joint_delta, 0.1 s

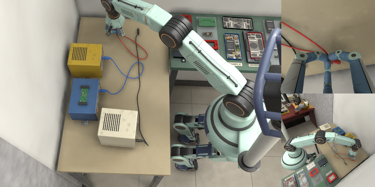R joints 31 52 46 1 70 9, 554 -367 832, -2 -9 -100, 77 -63 5, 3, tips 0 -9 131, 10 4 132, -8 3 132. Torso joints 163. Base. Camera 324 506 1995, 4 -42 -91, -99 -15 3

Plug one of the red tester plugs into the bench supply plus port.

R501496494500510500497t500501499i496499498m505499498 B500500500
